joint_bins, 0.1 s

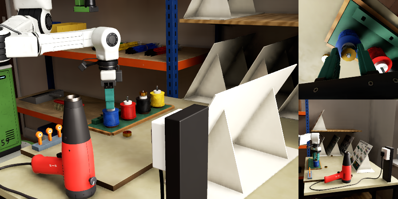R joints 61 85 -96 137 82 -90 34, 720 -9 109, 0 0 -100, -67 74 0, 36. Torso joints 356. Base. Camera 1597 -908 484, -59 76 -28, 79 61 -3

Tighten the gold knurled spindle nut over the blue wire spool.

128 130 128 128 129 130 85 98 127 128 128 128
